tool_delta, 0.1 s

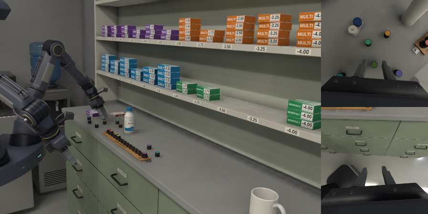R -319 452 1050, 37 87 33, 67 0 -74, 42. L -331 498 1834, 48 87 -8, -16 0 -99, 42. Camera 548, 1 23 97, 100 -4 0

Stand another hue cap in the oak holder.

R500500500 L496500507
